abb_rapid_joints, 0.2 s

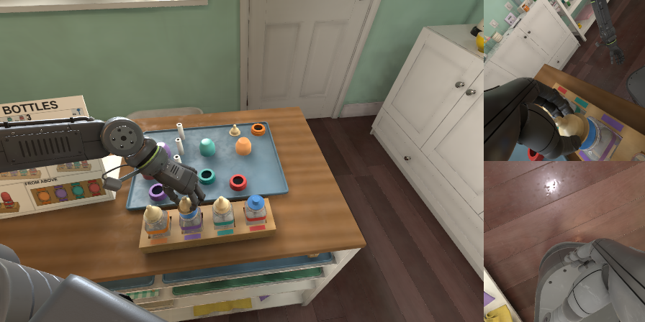R joints 1 27 -73 35 -27 11 -129, 181 -242 402, 47 68 -56, -40 -40 -83, 81, tips 13 -10 103, 18 89 104, 3 90 105, -11 90 102, -24 88 86. L joints 96 88 -113 127 110 -50 -54, 346 258 898, 0 0 -100, -18 98 0, 23, tips 12 -20 104, 20 -56 105, 5 -56 105, -8 -35 47, -18 -34 43. Torso joints 697. Base. Head 22 48. Camera 124 30 1366, 62 25 -74, 38 -93 0
T_ROB_R: MoveAbsJ [0.5,26.7,-72.6,35.0,-26.6,11.2,-128.6], vmax, fine, tool0;
T_ROB_R: g_MoveTo 80.6;
T_ROB_R: Set_thumb [12.6,-10.4,103.3];
T_ROB_R: Set_index [17.7,89.0,104.3];
T_ROB_R: Set_middle [3.3,89.6,105.3];
T_ROB_R: Set_ring [-10.5,89.9,102.2];
T_ROB_R: Set_little [-23.7,87.9,85.7];
T_ROB_L: MoveAbsJ [95.7,88.0,-113.0,127.1,109.5,-50.2,-53.6], vmax, fine, tool0;
T_ROB_L: g_MoveTo 23.3;
T_ROB_L: Set_thumb [11.8,-20.3,104.3];
T_ROB_L: Set_index [20.3,-56.4,105.2];
T_ROB_L: Set_middle [5.0,-56.0,105.0];
T_ROB_L: Set_ring [-8.0,-35.5,47.5];
T_ROB_L: Set_little [-18.1,-34.5,43.1];
Set_torso [697.2];
Set_base [0.0,0.0,0.0];
Set_head [22.1,48.0];

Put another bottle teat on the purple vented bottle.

T_ROB_R: MoveAbsJ [0.5,26.7,-72.6,34.9,-26.6,11.3,-128.6], vmax, fine, tool0;
T_ROB_R: Set_thumb [12.5,-10.3,103.3];
T_ROB_R: Set_index [17.8,89.0,104.3];
T_ROB_L: MoveAbsJ [93.5,87.1,-114.3,126.3,108.4,-47.3,-54.9], vmax, fine, tool0;
T_ROB_L: g_MoveTo 8.8;
T_ROB_L: Set_thumb [12.6,-32.3,101.3];
T_ROB_L: Set_index [19.2,-50.3,103.7];
T_ROB_L: Set_middle [4.6,-50.9,103.2];
T_ROB_L: Set_ring [-8.1,-34.7,48.0];
T_ROB_L: Set_little [-17.8,-34.5,43.2];
Set_head [22.2,48.0];
